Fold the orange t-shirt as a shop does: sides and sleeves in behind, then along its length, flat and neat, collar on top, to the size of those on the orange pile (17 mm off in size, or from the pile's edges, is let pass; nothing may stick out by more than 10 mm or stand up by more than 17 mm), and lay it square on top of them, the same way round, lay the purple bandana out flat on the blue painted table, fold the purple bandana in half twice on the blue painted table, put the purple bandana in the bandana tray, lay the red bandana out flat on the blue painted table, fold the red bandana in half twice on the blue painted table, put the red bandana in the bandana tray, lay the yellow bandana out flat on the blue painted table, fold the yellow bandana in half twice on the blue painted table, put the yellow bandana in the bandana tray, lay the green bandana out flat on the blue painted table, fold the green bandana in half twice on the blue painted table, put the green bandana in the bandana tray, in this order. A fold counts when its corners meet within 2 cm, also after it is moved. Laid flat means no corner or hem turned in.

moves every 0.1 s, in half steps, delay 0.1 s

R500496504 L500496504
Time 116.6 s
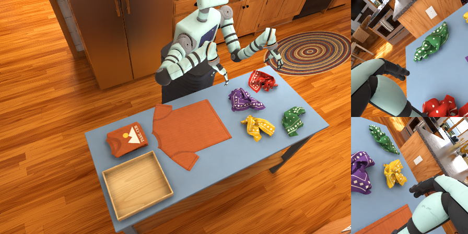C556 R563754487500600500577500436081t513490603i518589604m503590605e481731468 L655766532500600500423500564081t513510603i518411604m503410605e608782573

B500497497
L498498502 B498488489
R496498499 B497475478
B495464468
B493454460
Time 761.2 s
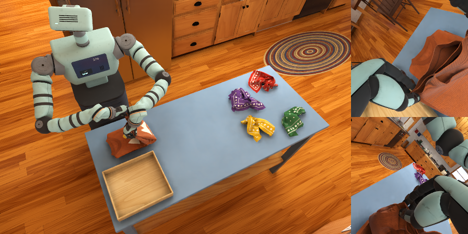C556 R430779438525595517580470552000t514536602i518549605m504548604e332761408 L444776402530595505589470534000t512466603i518454605m503455604e480740471

hold
hold
L498498502502500500500
hold
hold
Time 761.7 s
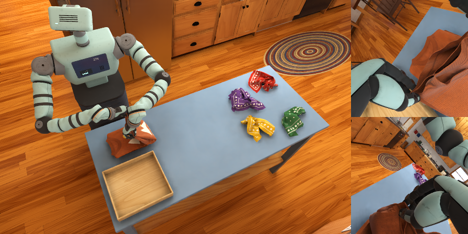C556 R430779437525595517580469552000t514536602i518549605m504548604e331762408 L444776402530595505589470534000t512466603i518454605m503455604e480740471

hold
L500496502
hold
hold
L498496502
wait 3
R496498500 L496498500500500498500
R492502499500500498500 L492502499
R488504498501500496500 L486506498500500496500
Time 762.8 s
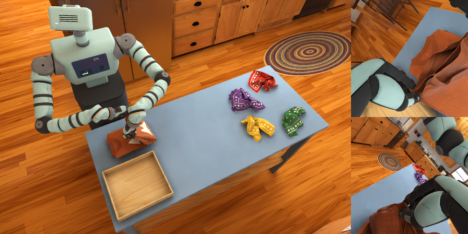C556 R429779437525595517580469552000t514536602i518549605m504548604e331762408 L444776402531595506589469534000t512466603i518454605m503455604e479740471

R483506496503500494500 L481508496501500494500
R479510495505500493500 L477512493503500494500
R475514493505498493500 L475514491503502492500
R475516491505498493500 L473516491501502490500
R475516491505500491500 L473518491501500490500
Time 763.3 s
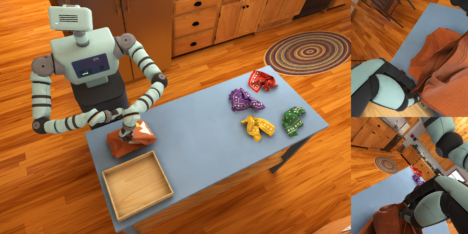C556 R426782436530593520578464551000t514536602i518549605m504548604e324767410 L440779400535593507587464533000t512466604i518454605m503455604e475740467

R475516491505500491500 L472518489503500492500
R475514493505500493500 L473516491503500492500
R477514493505500493500 L475516493501500490500
R479514493505500493500 L479516493501500490500
R481514494503500494500 L479514493501500492500
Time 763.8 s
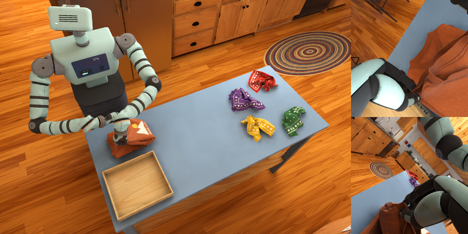C556 R418787433537589525574455549000t514536602i518550605m504548604e315773415 L432785397545589509583455531000t512466604i518454605m503455604e467741462

R483514494503500492500 L481514494501500492500
R483514494505500491500 L481516494503502492500
R483516494505500493500 L481516494503502492500
R481516492505500493500 L481516494503500492500
R481514494505500491500 L481516494501500490500
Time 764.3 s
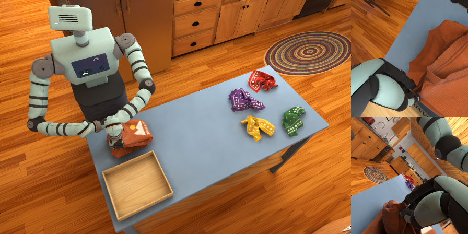C556 R414792430544585529571447547000t514536602i518550605m504548604e310778420 L427790395552585511580447529000t512466604i518454605m503455604e459742457

R485514494505500491500 L483514494501500490500
R487514496505500493500 L485514496501500492500
R488510498503500496500 L488512498501500494500
R490508497503500496500 L490510499501500494500
R494506499 L492506499
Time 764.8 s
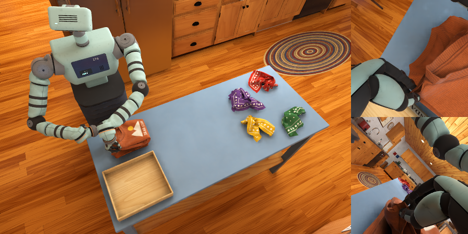C556 R409796428550580533567440545000t514536602i518550605m504548604e306782425 L422795393559580513575440528000t512466604i518454605m503455604e450742454

R496502500502500498500 L494502501500500498500
hold
hold
hold
hold
hold
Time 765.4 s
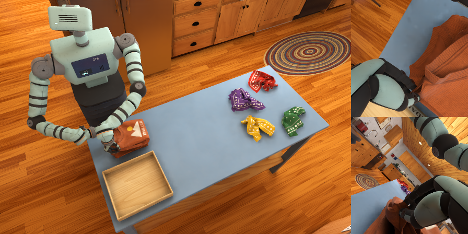C556 R408797428551579534566438543000t514536602i518550605m504548604e305783426 L421796392561578513574438528000t512466604i518454605m503455604e448743454

L502498504
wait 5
R500498502
L500498502
R498500500500500498500 L500500500502500498500
R496502499 L500500500
R494504497 L498502500
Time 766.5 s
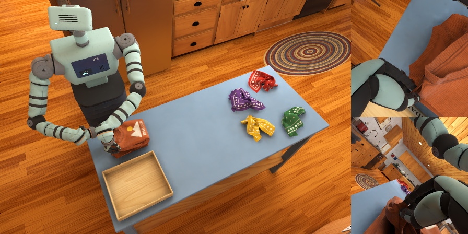C556 R408797427552578534565438544000t514536602i518550605m504548604e305783427 L421797392561578514573438528000t512466604i518454605m503455604e447743453

R492504497502502498500 L498504500500498498500
R492504497 L498504500
R493504495502502498500 L498504498500498498500
R493504495 L498504498500498496500
R491504495500502498500 L498504498
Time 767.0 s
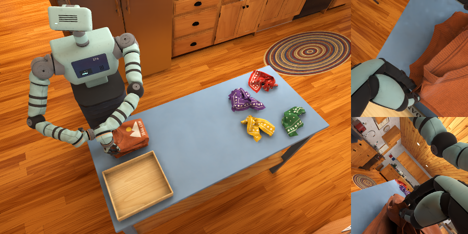C556 R406799426554577535565436542000t514536602i518550605m504548604e303784428 L421799391562577515572436528000t512466604i518454605m503455604e444743453

R491506495500502498500 L498504498500500498500
R491506495502502498500 L498506500502500498500
R494504497 L500504500501498496500
R494504497502500498500 L498504500
R494502497 L498502500
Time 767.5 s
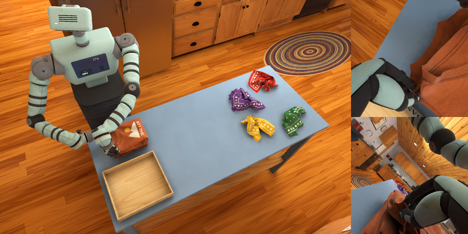C556 R404801424556576535564435540000t514536602i518550605m504548604e302785430 L420801390564575517569434529000t512466604i518454605m503455604e439743452

R496502499500502498500 L500502500500500498500
R498500500
R498500500
hold
hold
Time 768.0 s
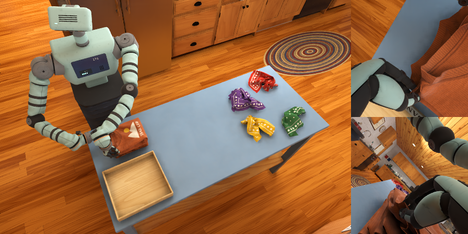C556 R402803423557574534563433539000t514536602i518550605m504548604e301786431 L420802389565574517568433529000t512466604i518454605m503455604e437743452

hold
hold
hold
R502496504
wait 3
R500498502 L500498502
L498500502
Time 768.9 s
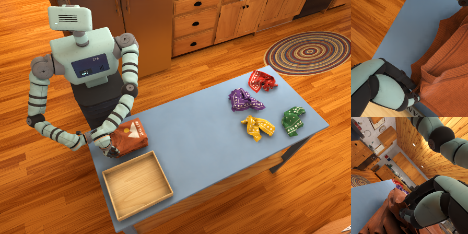C556 R403803423557575534563433539000t514536602i518550605m504548604e301786431 L420802389565574517568433529000t512466604i518454605m503455604e437743452

R498500502 L496502502500498500500
R496502502 L496504500
R496504500 L496504500
R496504500502500500500 L498504500498500500500
R496504500 L498504500
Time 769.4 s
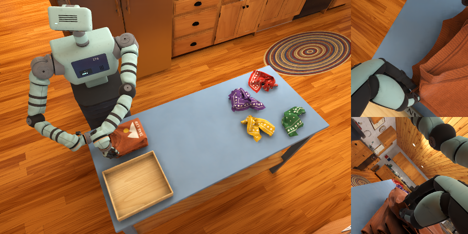C556 R402804422557574535563433539000t514536602i518550605m504548604e301786431 L419804388565574518568433529000t512466604i518454605m503455604e434744452

R496504500 L496504502
L496502502e488492498
Le491490495
R500498502
hold
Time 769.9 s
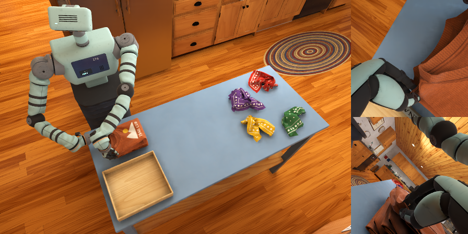C556 R401805422557574535563433539000t514536602i518550605m504548604e300787432 L418805388565574517568433530000t512466604i518454605m503455604e432743451

hold
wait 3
Rt500508497i499491497m500497499 Lt501494498i500505498m500501500
Rt499498500i500498499m500502500 L500496502t501501500i500499500m500496501
Rt499489502i500505500m499507501 Lt501508501i500493500m500492501
Rt499487502i500506500m499508501 Lt500509501i500492500m500491501
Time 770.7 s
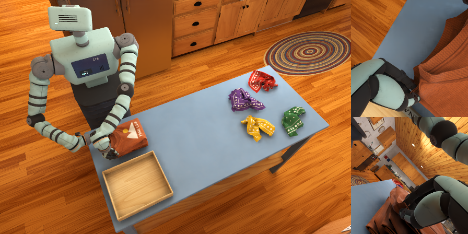C556 R401805422557574535563433539000t514536602i518550605m504548604e300787432 L418805387565574517568433530000t512466604i518454605m503455604e431743451

Rt499486502i500507501 Lt500509501i500492500
R500498502t499490501 Lt500505500i500493500m500497500
Rt499491501i500501500m500501500 Lt500502500i500494501m500498500
Rt499492502 Li500495501
R500498502t499492502 L500496504
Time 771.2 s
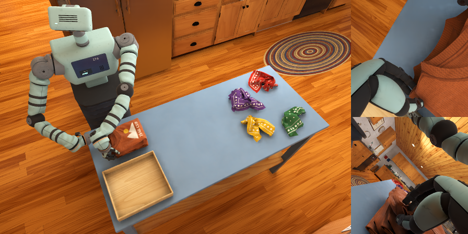C556 R401805422557574535563433539018t513525603i518556605m503556605e300787432 L418805387565574517568433530017t513476604i518446605m503446605e431742451

Rt499492502 Li500496501e496492499
R498498500 L500494504m500501500
R498498500t499493501 L498494502
R498496500498500500500t500493501 L498494502i500499501
R498496500t500492500i500501500m500501500 L498492502t500501500i500499500m500499500e494490497
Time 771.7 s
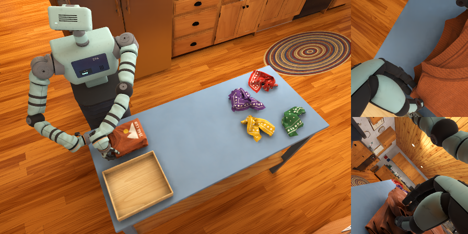C556 R401804422557574535563433539021t513523605i518556605m503556605e300786432 L417804387565574517568433530019t513476605i518443606m503446605e430741451

R496496500 L496494502i500501500e492490497
R494496499 L496494500i500502499
R490498497 L492494501
R487498496 L490494499498500500500
R485496496498500502500t500496501 L488494499496500502500i500501500
